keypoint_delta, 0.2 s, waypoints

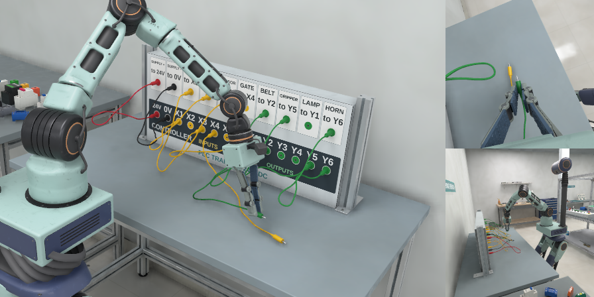R 127 713 1220, 26 94 -22, -66 0 -75, 11. Base. Camera 796, 2 41 91, 100 -6 0

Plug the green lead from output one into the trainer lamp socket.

R496478499495500503515500516 B500500500
